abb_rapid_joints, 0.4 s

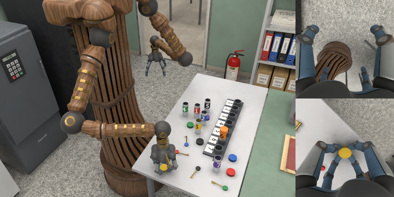R joints 89 56 -112 112 51 -85 -145, 493 -418 818, 0 0 -100, -100 6 0, 38, tips 0 -28 178, 29 0 178, 0 30 179, -29 0 179. L joints 15 36 129 118 -27 -94 96, -49 549 751, 0 0 -100, 38 93 0, 195, tips 0 110 179, 110 0 179, 0 -110 179, -110 0 179. Torso joints 443. Base. Camera 880 -1167 1937, -41 68 -61, 88 47 -6
T_ROB_R: MoveAbsJ [89.3,56.1,-111.8,112.2,50.6,-85.5,-145.2], vmax, fine, tool0;
T_ROB_R: g_MoveTo 38.4;
T_ROB_R: Set_thumb [0.0,-27.8,178.3];
T_ROB_R: Set_index [29.1,-0.1,178.2];
T_ROB_R: Set_middle [0.2,30.2,178.6];
T_ROB_R: Set_ring [-28.9,0.1,178.7];
T_ROB_L: MoveAbsJ [15.0,35.8,128.5,118.4,-27.2,-93.8,96.3], vmax, fine, tool0;
T_ROB_L: g_MoveTo 195.4;
T_ROB_L: Set_thumb [0.0,109.7,178.9];
T_ROB_L: Set_index [109.8,0.0,178.8];
T_ROB_L: Set_middle [0.0,-109.8,178.8];
T_ROB_L: Set_ring [-109.8,0.0,178.8];
Set_torso [443.4];
Set_base [0.0,0.0,0.0];

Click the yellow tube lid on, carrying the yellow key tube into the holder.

T_ROB_R: MoveAbsJ [89.4,56.2,-111.7,112.6,50.7,-85.7,-145.0], vmax, fine, tool0;
T_ROB_R: g_MoveTo 23.4;
T_ROB_R: Set_thumb [0.0,-19.6,174.3];
T_ROB_R: Set_index [18.0,-0.1,173.1];
T_ROB_R: Set_middle [0.3,16.9,172.5];
T_ROB_R: Set_ring [-15.6,0.0,172.7];
Set_base [0.1,0.0,0.0];
